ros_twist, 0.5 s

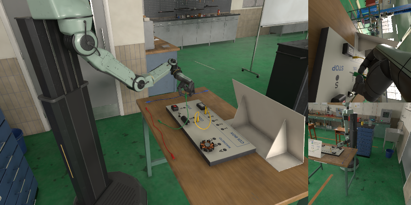R 434 462 109, 12 -67 -73, 99 8 9, 0, tips 22 42 129, 25 66 131, 8 54 76, -14 52 68. Base. Camera 758 -650 700, -40 78 -48, 90 43 -5

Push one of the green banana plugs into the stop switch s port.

twist: {linear: {x: -0.001, y: -0.041, z: -0.078}, angular: {x: -0.32, y: 0.12, z: 0.04}}
gripper: {position: 0.000}
thumb: {thumb_x: 0.000, thumb_y: -0.002, thumb_z: 0.001}
index: {index_x: -0.001, index_y: 0.002, index_z: 0.001}
middle: {middle_x: 0.000, middle_y: 0.000, middle_z: 0.000}
ring: {ring_x: 0.000, ring_y: 0.000, ring_z: 0.000}
cmd_vel: {linear: {x: 0.000, y: 0.000}, angular: {z: 0.000}}
